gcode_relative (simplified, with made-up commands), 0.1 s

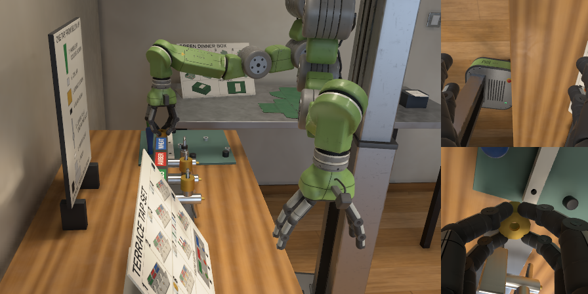R 532 -58 128, 0 0 -100, -87 -49 0, 4, tips 19 -8 144, 18 11 145, -18 15 146, -18 -16 146. L 115 596 188, 0 0 -100, 99 13 0, 126, tips 18 74 147, 18 -74 147, -18 -74 147, -18 74 147. Base. Camera 278 1280 648, 4 -92 -39, -100 -6 4

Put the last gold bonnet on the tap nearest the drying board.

T1 G91 G1 X-9.9 Y11.3 Z10.5 A0.3 B0.3 C9.6 S0.0
